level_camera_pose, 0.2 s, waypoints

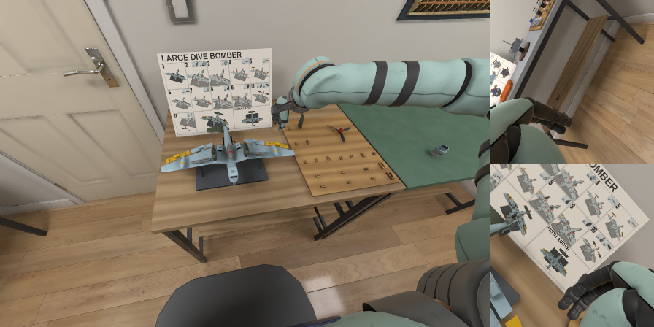R 110 342 409, -1 100 0, -18 0 98, 18, tips 12 24 104, 20 54 105, 5 54 105. L -563 432 -102, 4 98 -21, 100 -4 3, 81, tips 13 10 103, 18 -89 104, 3 -90 105. Base. Camera 1340, 2 80 60, 100 -2 0
R528585352499600500482500598018t500500500i500500500m500500500 L359608224504598479600496503081t500500500i500500500m500500500 B500500500

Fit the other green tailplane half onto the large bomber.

R527585352499600500482500598018i500499500 L358609225505598479600496503081 B492483501
